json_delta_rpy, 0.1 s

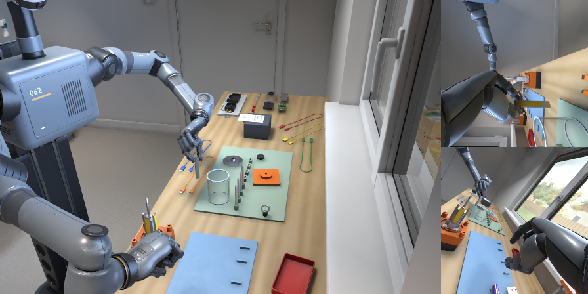R 694 -183 178, 4 49 -87, 8 86 50, 18, tips 17 23 123, 26 70 125, 6 44 75, -13 40 67. L 463 224 163, 67 -40 -62, 28 92 -28, 1, tips 17 -33 123, 24 -58 125, 6 -45 63, -14 -43 56. Base. Camera 1133 -595 797, -50 71 -49, 83 56 -3

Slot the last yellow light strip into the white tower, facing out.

{"left": {"position": {"x": 0.0, "y": -22.7, "z": 2.0}, "rotation": {"roll": 0.0, "pitch": 0.2, "yaw": -5.6}, "grip": 0.00}}
